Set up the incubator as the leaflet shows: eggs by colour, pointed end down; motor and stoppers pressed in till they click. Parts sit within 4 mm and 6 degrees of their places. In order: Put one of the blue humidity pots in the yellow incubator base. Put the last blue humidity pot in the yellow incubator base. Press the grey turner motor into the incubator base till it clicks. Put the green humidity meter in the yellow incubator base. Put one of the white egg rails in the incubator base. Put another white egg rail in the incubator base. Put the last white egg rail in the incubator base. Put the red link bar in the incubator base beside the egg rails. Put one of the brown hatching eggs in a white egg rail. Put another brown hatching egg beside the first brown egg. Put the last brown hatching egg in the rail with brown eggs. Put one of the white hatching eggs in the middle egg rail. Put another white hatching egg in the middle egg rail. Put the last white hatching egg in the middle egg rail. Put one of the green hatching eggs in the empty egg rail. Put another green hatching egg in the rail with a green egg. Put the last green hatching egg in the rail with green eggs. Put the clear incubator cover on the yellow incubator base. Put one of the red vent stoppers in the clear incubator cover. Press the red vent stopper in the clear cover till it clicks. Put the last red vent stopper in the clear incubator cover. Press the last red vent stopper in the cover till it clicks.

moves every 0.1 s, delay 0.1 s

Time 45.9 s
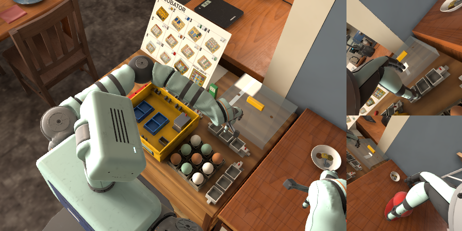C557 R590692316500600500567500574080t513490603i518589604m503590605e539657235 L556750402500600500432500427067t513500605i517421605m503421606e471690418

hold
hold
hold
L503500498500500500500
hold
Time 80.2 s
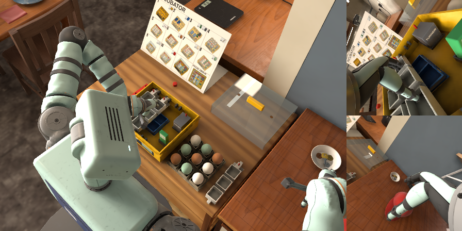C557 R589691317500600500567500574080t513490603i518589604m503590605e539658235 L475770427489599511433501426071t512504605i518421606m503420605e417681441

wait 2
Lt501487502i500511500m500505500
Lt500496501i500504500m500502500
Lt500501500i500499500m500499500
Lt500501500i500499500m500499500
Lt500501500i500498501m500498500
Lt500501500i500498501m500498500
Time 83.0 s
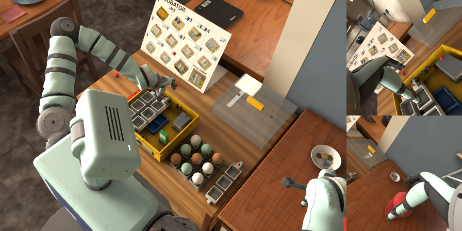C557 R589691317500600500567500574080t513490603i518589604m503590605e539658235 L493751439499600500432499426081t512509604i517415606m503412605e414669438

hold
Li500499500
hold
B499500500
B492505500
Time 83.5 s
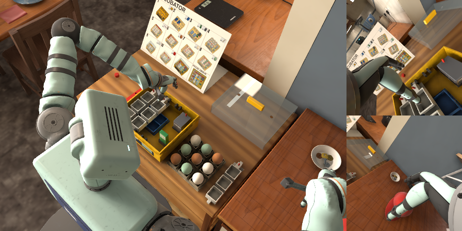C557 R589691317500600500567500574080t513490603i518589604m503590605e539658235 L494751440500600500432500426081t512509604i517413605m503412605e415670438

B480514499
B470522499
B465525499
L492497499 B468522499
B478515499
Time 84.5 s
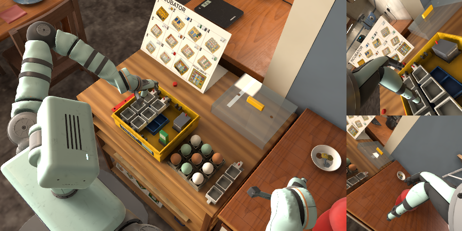C557 R571693312499600500568501574080t513490603i518589604m503590605e519658230 L476752436500600500432500427081t512509604i517413605m503412605e395670434

hold
hold
hold
hold
hold
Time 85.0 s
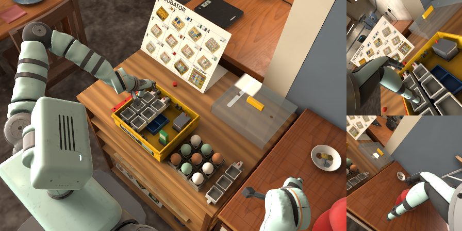C557 R568691312500600500568500574080t513490603i518589604m503590605e518658230 L474751435501600500432500427081t512509604i517413605m503412605e395670434

R495498508 L494498505500510500500t500497501i500502500m500503500
R487497517 L486497510500520500500t500493502m500501500
R483497525 L484498512500522499500t500496501m500501500
R483499530500499500500e545534519 L487499512500521500500t500496500i501500499m500505500
R486501531500500501500e565564534 L489500512499522501500i501503499
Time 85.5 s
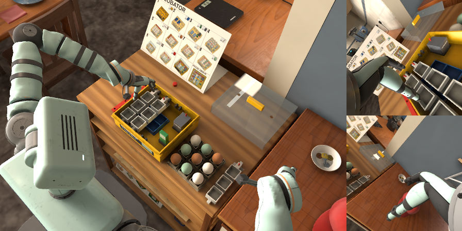C557 R564691321500600500568500574080t513490603i518589604m503590605e524660233 L470751439500600500415500448075t513504605i517419607m503414605e386671434

R487501536 L490500512499524501500t500498499i500504499
R483502543 L489499513500526500500t500497500i500505499m500505500
R478505546500499499500 L485498515501527499500t500496500i500500499m500505500e482516501
R475512544 L482499516501528499500t500493500i500504499m500507500
R477523538 L482499515500529500500t500491500i500503500
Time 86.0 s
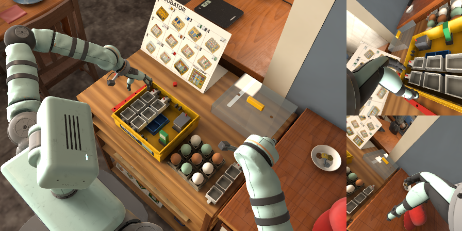C557 R555694343499600500567501574080t513490603i518589604m503590605e551682258 L464751447499600500400499493064t513499605i518424606m503422605e378673432

R483534530 L484499513499529500500t500494500i500506500m500507500
R491542520e506527520 L487499513499529500500t500496500i500505500
R496547511e504534509 L488499513500528500500t500494500i500507500m500507500
R498550504 L488499512500528500500t500491500
R498550500 L487501512500527500500t500490500i500505500m500507500e513524506
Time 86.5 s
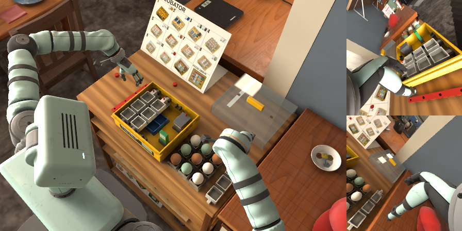C557 R549716356500600500567500574080t513490603i518589604m503590605e556694272 L455751456500600500411500545045t513490605i518432605m503431605e375684435

R498549499 L488503511500524500500t500497500i500505500e512527505
R499549499 L490504508500518500500t500496500i500506500m500505500e512522504
R499550499 L495502503501510501500t500499500i500503500e509514503
R500550499 Lt500494499i500503499m500502499e504505501
R500550498 Lt500498500i500502500m500503500
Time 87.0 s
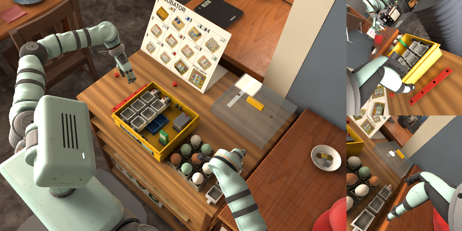C557 R548745357499600500567500574080t513490603i518589604m503590605e554713268 L451753461500600500431500572031t513482605i518439605m503438605e380694437

R499548498 L500499499t500494499i500505500m500502500
R499543498 Lt501489497i500509498m500504499
R499536499 Lt500501500i500499500m500501500
R499527499 Li500497500
R500517499 Li500495501
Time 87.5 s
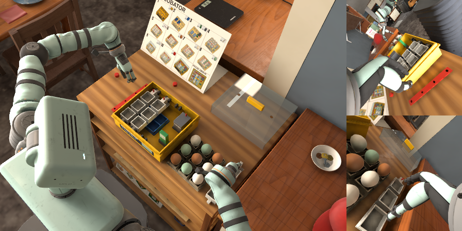C557 R548769356499600500567500574080t513490603i518589604m503590605e548728266 L451753461500600500431500572020t513475603i518444605m503442605e380695437

R500507499
hold
R499499499500499500500
hold
hold
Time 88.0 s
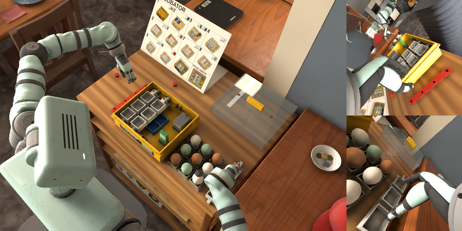C557 R548772356500600500567500575080t513490603i518589604m503590605e547731265 L451753461500600500431500572026t513480604i518441605m503441605e381695437

R500498499
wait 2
R499497499 L500498498
hold
L499498498
R500498498
hold
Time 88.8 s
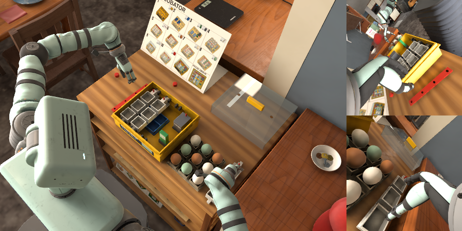C557 R548772356500600500567500575080t513490603i518589604m503590605e547730265 L451753460500600500431499572026t513480604i518441605m503441605e380694437

R499500499
R498506499 L500498499
R498512499
R498516499500500499500
R498518499
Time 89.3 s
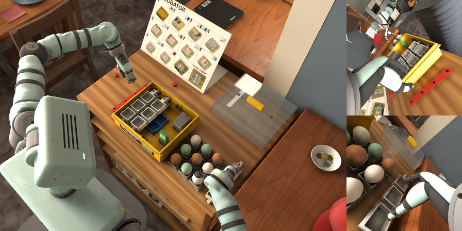C557 R548776356500600500567500575080t513490603i518589604m503590605e546733265 L451753460500600500431500572026t513480604i518441605m503441605e380694437

R499516499
R499510499
R500504499
hold
hold
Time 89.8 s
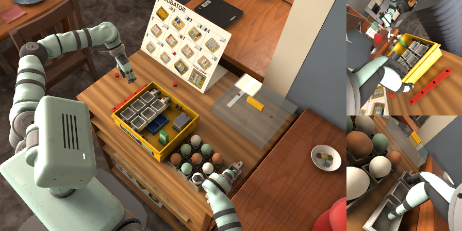C557 R548782356500600500567500575080t513490603i518589604m503590605e544736264 L451753460500600500431499572026t513480604i518441605m503441605e380694437

Rt500502501i500498501m500497500
Rt500508501i500492501m500492500
Rt500511501i500489501m500488500
Rt500507500i500493500m500490500
Rt500499500i500501500m500495500
Rt500508502i500497501m500499500
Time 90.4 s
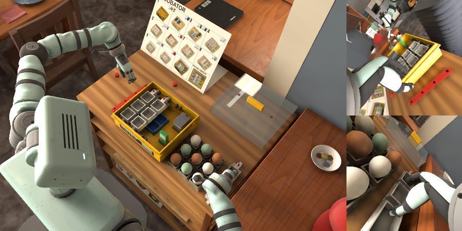C557 R548782356500600500567500575072t513496604i518581605m503581605e544736264 L451753460500600500431500572026t513480604i518441605m503441605e380694437

Rt500517502i500491501m500497500
Rt500524501i500486501m500495500
R499497499m500493500
R499489499
R500479499501501501500t501520500i499487501
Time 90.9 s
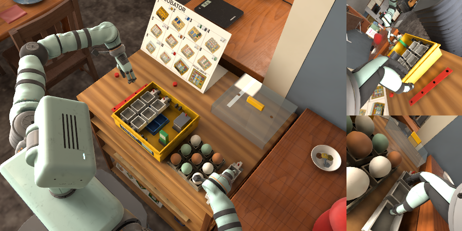C557 R548782356500600500567500575070t513498605i518581605m503581605e544736264 L451753460500600500431499572026t513480604i518441605m503441605e380694437

R500466499502501502500
R499454500502500503500
R498448501502500503500
R494448504502500503500
R484457514503500504500
